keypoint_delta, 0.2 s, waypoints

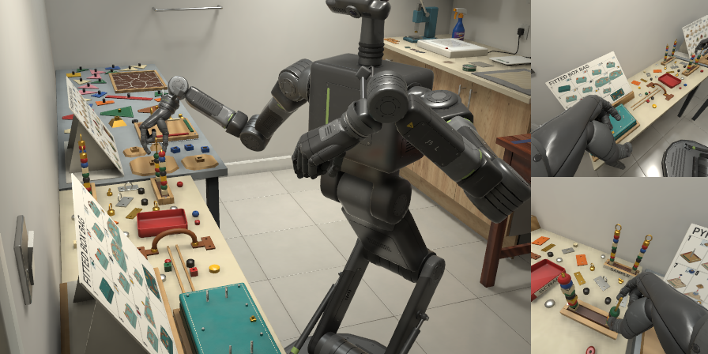R -352 693 1772, 14 92 -37, -94 1 -34, 21, tips 15 21 125, 16 70 125, 6 44 66, -10 41 59, -22 41 53. L 104 451 1041, 0 92 39, 100 -2 6, 29, tips 15 -16 124, 15 -78 125, 6 -44 74, -10 -41 66, -22 -39 59. Base. Camera 826, 0 41 91, 100 -1 0

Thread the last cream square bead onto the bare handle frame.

R499451497504500501494500498t500497500i500504500m500499507r500499505l501499505 L500500500505500500496500500t500500500i500500500m500500500r500500500l500500500 B500500500
